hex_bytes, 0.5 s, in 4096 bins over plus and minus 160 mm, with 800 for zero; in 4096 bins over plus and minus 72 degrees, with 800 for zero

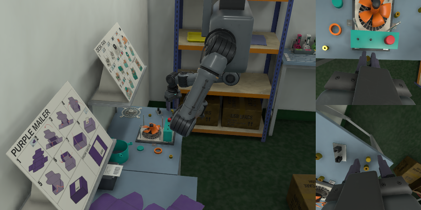R 89 1105 1830, 0 100 0, 80 0 60, 54. L 107 1046 1524, -37 92 11, 27 0 96, 15. Base. Camera 1134, 0 51 86, 100 0 0

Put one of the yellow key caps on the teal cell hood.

8008008008008008006C9AFD7E17AF7A87F38F6E6F800800800
